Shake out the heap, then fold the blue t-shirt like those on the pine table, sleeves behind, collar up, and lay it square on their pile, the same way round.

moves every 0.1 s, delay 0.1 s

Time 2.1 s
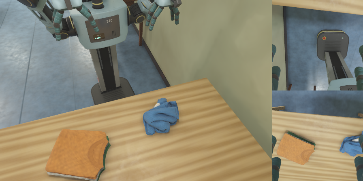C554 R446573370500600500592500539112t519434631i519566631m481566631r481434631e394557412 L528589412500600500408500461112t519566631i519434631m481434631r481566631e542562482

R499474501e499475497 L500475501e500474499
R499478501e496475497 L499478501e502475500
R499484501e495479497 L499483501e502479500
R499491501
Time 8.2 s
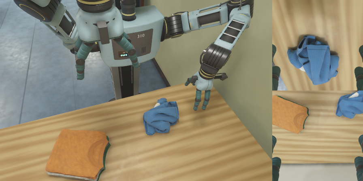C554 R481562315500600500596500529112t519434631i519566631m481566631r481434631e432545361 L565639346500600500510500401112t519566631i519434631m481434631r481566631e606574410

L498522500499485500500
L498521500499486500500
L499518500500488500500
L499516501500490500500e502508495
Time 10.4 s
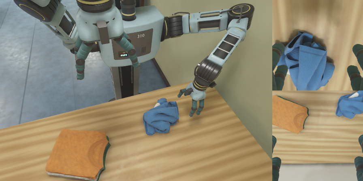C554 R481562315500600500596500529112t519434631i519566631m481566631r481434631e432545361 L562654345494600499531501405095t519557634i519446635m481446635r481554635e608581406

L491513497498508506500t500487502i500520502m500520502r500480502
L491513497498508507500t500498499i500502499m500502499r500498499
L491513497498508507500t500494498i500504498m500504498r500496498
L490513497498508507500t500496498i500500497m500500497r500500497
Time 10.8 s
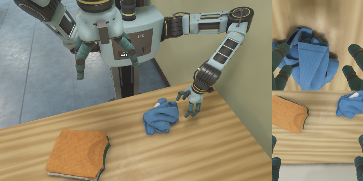C554 R481562315500600500596500529112t519434631i519566631m481566631r481434631e432545361 L559658343488599498524501403083t519552634i519452634m481452634r481548634e609584405

L490513497498508507500t500497500i500505500m500505500r500495500
L490512498498508507500t500485499i500523498m500523498r500477498
L491512498498508507500t500492499i500503499m500503499r500497499
L492511498499507506500t500497499i500502499m500502499r500498499
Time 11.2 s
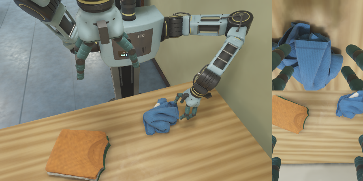C554 R481562315500600500596500529112t519434631i519566631m481566631r481434631e432545361 L556663342478598498513501401072t519546632i519458632m481458632r481542632e609588404

L492511498499506506500t500498500i500502499m500502499r500498499
L493509498499506505500i500501500m500501500r500499500
L494508498499505504500
L495509499
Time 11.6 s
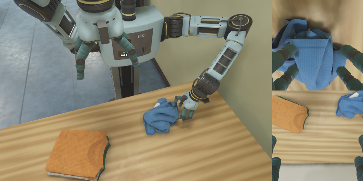C554 R481562315500600500596500529112t519434631i519566631m481566631r481434631e432545361 L553667341472596499506501400061t519540631i519463631m481463631r481537631e609591402

L495510500i500501500m500501500r500499500
L494513501t500499500i500501500m500501500r500499500
L494516501i500502500m500502500r500498500
L493517501i500501500m500501500r500499500
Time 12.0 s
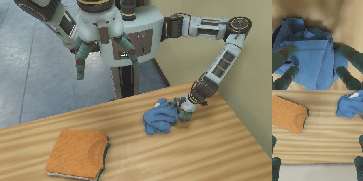C554 R481562315500600500596500529112t519434631i519566631m481566631r481434631e432545361 L551671341470595500502500400058t519537631i519463631m481463631r481537631e609592400

L494518500e497503492
L494516501
L495513501
L496508501
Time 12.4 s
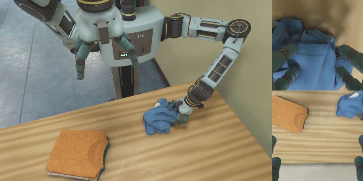C554 R481562315500600500596500529112t519434631i519566631m481566631r481434631e432545361 L549677340470595500502500400057t519537631i519464631m481464631r481536631e608594398

hold
L499501501
hold
Lm500499500
hold
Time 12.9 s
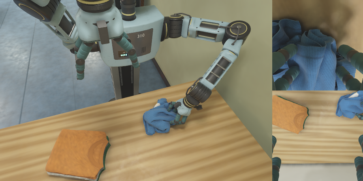C554 R481562315500600500596500529112t519434631i519566631m481566631r481434631e432545361 L549679340470595500502500400057t519537631i519464631m481464631r481536631e607595397

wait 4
Lt500495500i500505500m500504500r500495500
Lm500505500
Lt500495500i500505500m500505500r500495500
Lt500495500i500505500m500505500r500495500
Lt500495500i500505500m500505500r500495500
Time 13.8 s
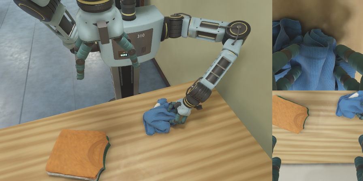C554 R481562315500600500596500529112t519434631i519566631m481566631r481434631e432545361 L549679341470595499502500400047t519532631i519469631m481468631r481532631e607595397

Lt500495500i500505500m500505500r500495500
Lt500495500i500506500m500505500r500494500
Lt500495500i500506500m500505500r500494500
Lt500494500i500506500m500506500r500494500
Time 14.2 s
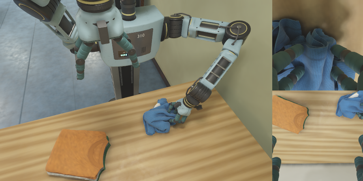C554 R481562315500600500596500529112t519434631i519566631m481566631r481434631e432545361 L549679341470595499502500400036t519526631i519474631m481473631r481526631e607595397

Lt500494500i500506500m500506500r500494500
Lt500494500i500506500m500506500r500494500
Lt500494500i500506500m500506500r500494500
Lt500494500i500506500m500506500r500494500
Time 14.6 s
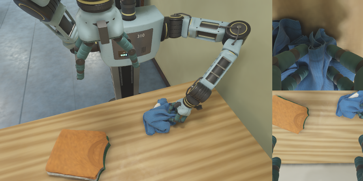C554 R481562315500600500596500529112t519434631i519566631m481566631r481434631e432545361 L549679341470595499502500400022t519519631i519481631m481479631r481519631e607595397

Lt500494500i500506500m500506500r500494500
Lt500494500i500506500m500506500r500494500
Lt500494500i500506500m500506500r500494500
Lt500494500i500506500m500506500r500494500
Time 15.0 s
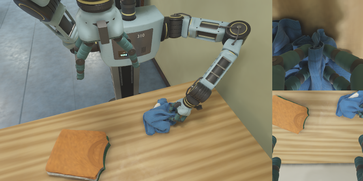C554 R481562315500600500596500529112t519434631i519566631m481566631r481434631e432545361 L549679340470595499502500400009t519512632i519487632m481485632r481513632e607595397

Lt500494499i500507499m500506499r500493499
Lt500493499i500508499m500507499r500493499
Lt500494499i500506499m500507499r500492499
Lt500497499i500504498m500508499r500495499
Lt500488494i500519491m500517492r500483492
Lt500477487i500534479m500532480r500468480
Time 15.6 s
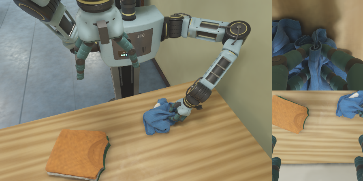C554 R481562315500600500596500529112t519434631i519566631m481566631r481434631e432545361 L549679340470595499502500400005t519509633i519487633m481488633r481510633e607595397

Lt500469480i500544467m500542467r500458467
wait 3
L497488500499498502500
L495476500499495504500
L493467499498493506500
L492465499499492507500
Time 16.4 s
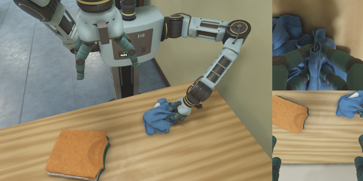C554 R481562315500600500596500529112t519434631i519566631m481566631r481434631e432545361 L548676340468595498504500400003t519508632i519489632m481489632r481509632e608594398

L492464499499492507500m500541468
L492465499499492506500
L492465499499493506500
L492465499499493506500e502491510
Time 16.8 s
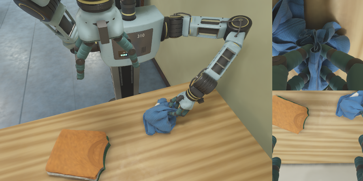C554 R481562315500600500596500529112t519434631i519566631m481566631r481434631e432545361 L545664340461592493514499401003t519508632i519489632m481489632r481509632e610592403

L492464499499493507500e502491510
L492464499499492507500
L492465499498492507500
L492465499499492506500
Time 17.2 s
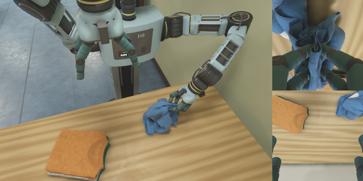C554 R481562315500600500596500529112t519434631i519566631m481566631r481434631e432545361 L543653339456589489521499402003t518508632i519489632m481489632r481509632e611589407

L492465499499492506500
L491465499499492506500
L491465499498493506500
L492465499498493507500
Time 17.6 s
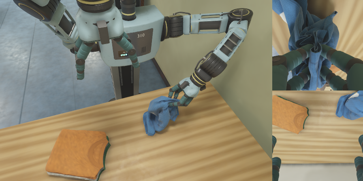C554 R481562315500600500596500529112t519434631i519566631m481566631r481434631e431545361 L540640338451585483532499405003t518508632i519489632m481489632r481509632e611587410

L494463499497493507500
L496461499496492508500
L498460500495492508500e502495515
L499459500495493509500
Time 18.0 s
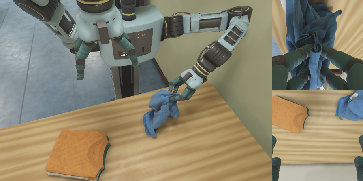C554 R481562315500600500596500529112t519434631i519566631m481566631r481434631e432545361 L538627337446581476540499408003t518508632i519489632m481489632r481509632e612585413

L499459500495493509500
L498459500494493509500
L498460500494493508500
L498460500494493508500
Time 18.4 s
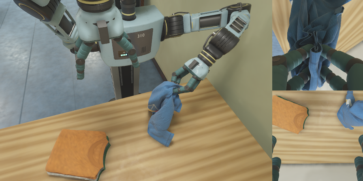C554 R481562315500600500596500529112t519434631i519566631m481566631r481434631e432545361 L538613337441573466547498412003t518508632i519489632m481490632r481509632e612584418

L498459500495493508500
L498459500495493508500
L498459500494493509500
L498460500494492509500
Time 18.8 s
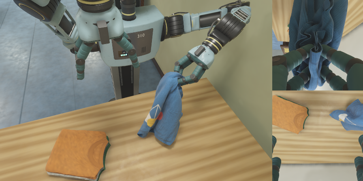C554 R481562315500600500596500529112t519434631i519566631m481566631r481434631e432545361 L537599336438565457555497416003t518508632i519489632m481490632r481509632e613583422

L498459500494492509500e499494509
L498459500494493508500
L498459500494493508500
L498459500494493508500
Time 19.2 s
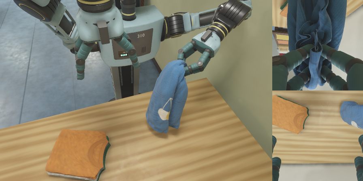C554 R481562315500600500596500529112t519434631i519566631m481566631r481434631e432545361 L537585336436555447562497422002t518508632i519489632m481490632r481509632e612582424

L498459500494493508500
L498460500494493509500m500540469
L498459500494493509500
L498462500495493508500
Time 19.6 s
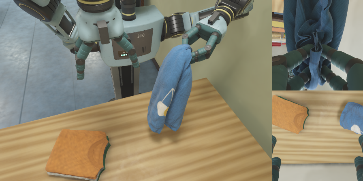C554 R481562315500600500596500529112t519434631i519566631m481566631r481434631e432545361 L537571335436545438568498427002t518508632i519489632m481490632r481509633e612579425

L498473500496495506500
L498485500498497503500
hold
hold
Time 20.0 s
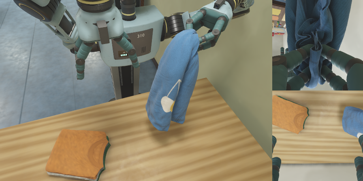C554 R481562315500600500596500529112t519434631i519566631m481566631r481434631e432545361 L536561334437538432573500432002t518508632i519489632m481490632r481509633e611577426

hold
hold
hold
hold
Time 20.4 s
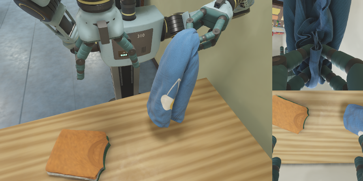C554 R481562315500600500596500529112t519434631i519566631m481566631r481434631e432545361 L536561334437538432573500432002t518508632i519489632m481490632r481509633e611577425

L498500502
hold
hold
hold
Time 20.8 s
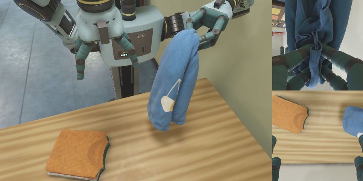C554 R481562315500600500596500529112t519434631i519566631m481566631r481434631e432545361 L536561334437538432573500432002t518508632i519489632m481490632r481509633e611577426

hold
Lr500458467
hold
hold
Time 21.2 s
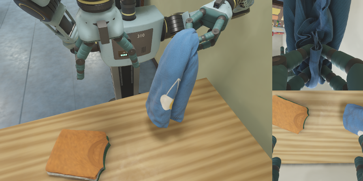C554 R481562315500600500596500529112t519434631i519566631m481566631r481434631e432545361 L536561335437538432573500432002t518508632i519489632m481490632r481509633e611577426

hold
hold
hold
hold
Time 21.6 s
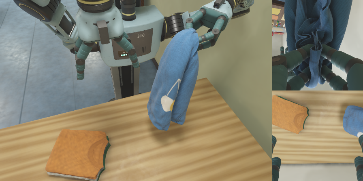C554 R481562315500600500596500529112t519434631i519566631m481566631r481434631e432545361 L536561335437538432573500432002t518508632i519489632m481490632r481509633e611577426

hold
hold
hold
hold
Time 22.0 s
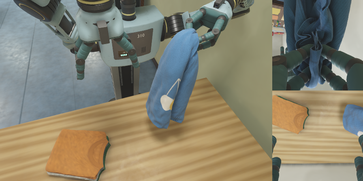C554 R481562315500600500596500529112t519434631i519566631m481566631r481434631e432545361 L536561335437538432573500432002t518508632i519489632m481490632r481509633e611577426

hold
hold
hold
hold
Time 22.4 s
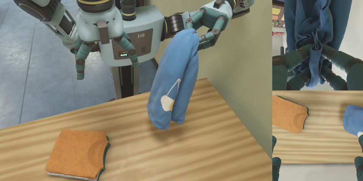C554 R481562315500600500596500529112t519434631i519566631m481566631r481434631e432545361 L536561335437538432573500432002t518508632i519489632m481490632r481509633e611577426

hold
hold
hold
hold
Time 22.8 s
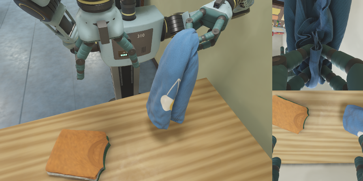C554 R481562315500600500596500529112t519434631i519566631m481566631r481434631e432545361 L536561335437538432573500432002t518508632i519489632m481490632r481509633e611577426

hold
hold
hold
hold
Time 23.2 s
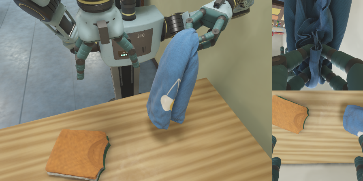C554 R481562315500600500596500529112t519434631i519566631m481566631r481434631e432545361 L536561335437538432573500432002t518508632i519489632m481490632r481509633e611577426

hold
L508525510
L516547518
L515546518
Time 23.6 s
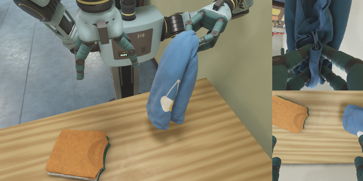C554 R480562315500600500596500529112t519434631i519566631m481566631r481434631e432545361 L537565336437538432573500432002t518508632i519489632m481490632r481509633e611579426

L506519510
L488465489e490470482
L472424472e476440459
L471426473
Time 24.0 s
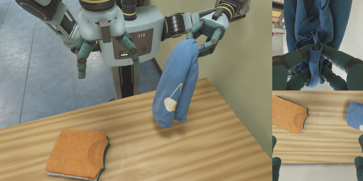C554 R481562316500600500596500529112t519434631i519566631m481566631r481434631e432545361 L539567337437537432573500432002t518508632i519489632m481490632r481509633e614585431

L482463488
L508526512
L525565528
L513528514499499501500
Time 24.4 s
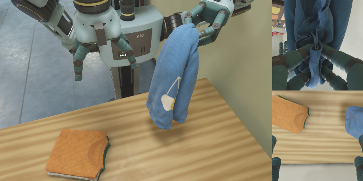C554 R480562315500600500596500529112t519434631i519566631m481566631r481434631e432545361 L535560333437538432573500432002t518508632i519489632m481490632r481509633e609573423

L491472493e489479486
L491485494e495486492
L503531509
L502515506
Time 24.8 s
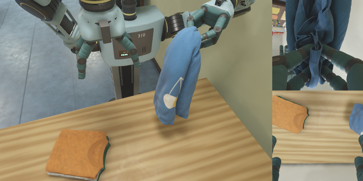C554 R480562315500600500596500529112t519434631i519566631m481566631r481434631e432545361 L536561334437538432573500432002t518508632i519489632m481490632r481509633e610576425

L492468493
L497483498
L508534513
L507532512e509523520
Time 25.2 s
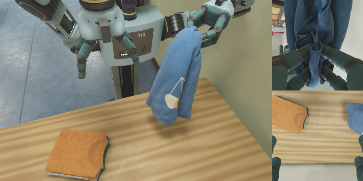C554 R481562315500600500596500529112t519434631i519566631m481566631r481434631e432544361 L537561335437538432573500432002t518508632i519489632m481490632r481509633e610576425

L497492500e496492498
L489469492
L489477492
L493491497
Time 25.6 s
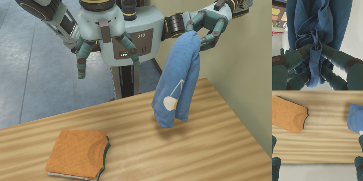C554 R481562315500600500596500529112t519434631i519566631m481566631r481434631e432545361 L537562335437538432573500432002t518508632i519489632m481490632r481509633e611578427

hold
hold
hold
hold
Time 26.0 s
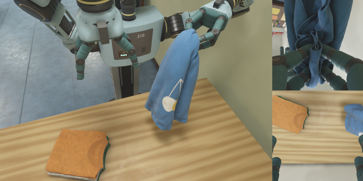C554 R481562315500600500596500529112t519434631i519566631m481566631r481434631e432545361 L536561335437538432573500432002t518508632i519489632m481490632r481509633e610577426

hold
hold
hold
hold
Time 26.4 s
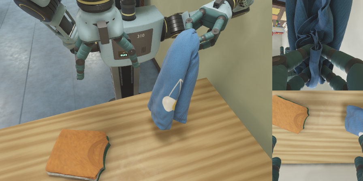C554 R481562315500600500596500529112t519434631i519566631m481566631r481434631e432545361 L536561335437538432573500432002t518508632i519489632m481490632r481509633e611577426

hold
hold
hold
hold
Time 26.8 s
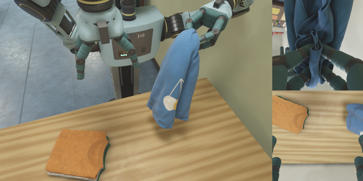C554 R481562315500600500596500529112t519434631i519566631m481566631r481434631e432545361 L536561335437537432573500432002t518508632i519489632m481490632r481509633e611577426

hold
hold
hold
hold
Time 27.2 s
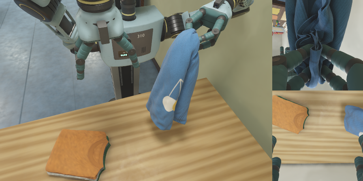C554 R481562315500600500596500529112t519434631i519566631m481566631r481434631e432545361 L536561335437537432573500432002t518508632i519489632m481490632r481509633e611577426

hold
hold
hold
hold
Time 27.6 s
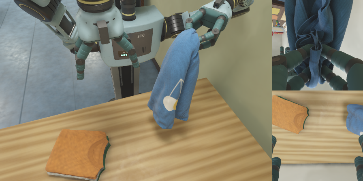C554 R481562315500600500596500529112t519434631i519566631m481566631r481434631e432545361 L536561335437537432573500432002t518508632i519489632m481490632r481509633e611577426

hold
hold
hold
hold
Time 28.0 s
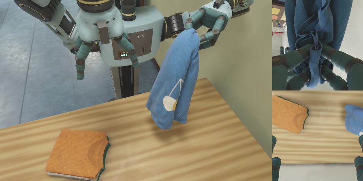C554 R481562315500600500596500529112t519434631i519566631m481566631r481434631e432545361 L536561335437537432573500432002t518508632i519489632m481490632r481509633e611577426

hold
hold
hold
hold
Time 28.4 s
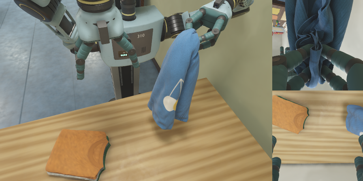C554 R481562315500600500596500529112t519434631i519566631m481566631r481434631e432545361 L536561335437537432573500432002t518508632i519489632m481490632r481509633e611577426

hold
hold
hold
hold
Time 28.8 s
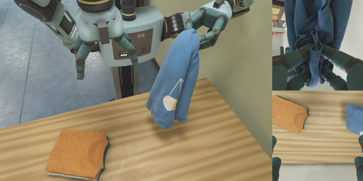C554 R481562315500600500596500529112t519434631i519566631m481566631r481434631e432545361 L536561335437537432573500432002t518508632i519489632m481490632r481509633e611577426

L498502503501498500500
L497506506502497499500
L496509509503495499500
L496511510504494498500
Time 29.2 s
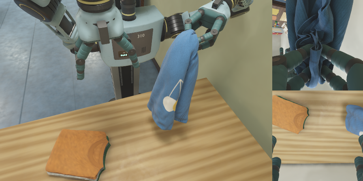C554 R481562315500600500596500529112t519434631i519566631m481566631r481434631e432545361 L536562335439539431575500434002t518508632i519489632m481490632r481509633e611577427

L495512512504493498500
L494513513505492497500
L494514514505492497500
L493515514506491497500
